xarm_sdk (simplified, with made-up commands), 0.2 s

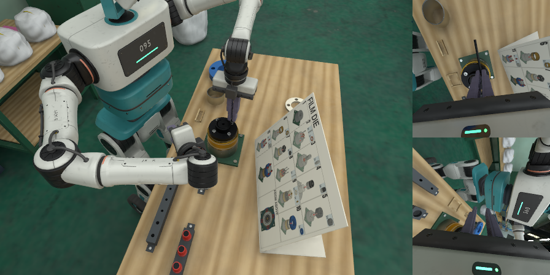R 369 -150 233, -75 43 -50, -44 25 86, 26. L 445 63 162, 0 0 -100, 97 24 0, 5. Base. Camera 734 -472 824, -37 49 -79, 82 58 -3
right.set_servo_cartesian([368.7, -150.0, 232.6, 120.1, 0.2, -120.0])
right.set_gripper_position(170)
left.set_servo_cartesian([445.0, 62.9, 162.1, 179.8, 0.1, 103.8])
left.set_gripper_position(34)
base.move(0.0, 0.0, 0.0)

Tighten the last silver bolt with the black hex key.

right.set_servo_cartesian([368.8, -150.7, 232.4, 120.1, 0.2, -120.0])
left.set_servo_cartesian([442.2, 61.7, 161.1, 180.3, 0.1, 75.8])
left.set_gripper_position(0)
base.move(0.0, 0.1, 0.0)
